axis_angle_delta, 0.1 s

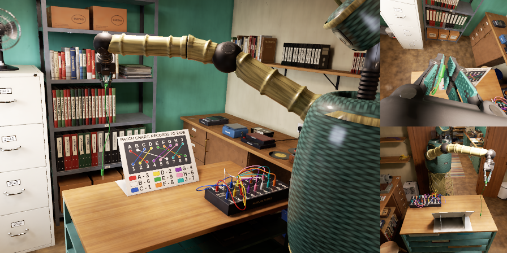R 1089 -94 1385, 51 -49 -71, -69 -73 1, 12. Camera 12 920 1575, 50 -82 -26, -84 -53 5

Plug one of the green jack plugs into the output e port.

position: 0.0 0.0 0.0; gripper: 0.0
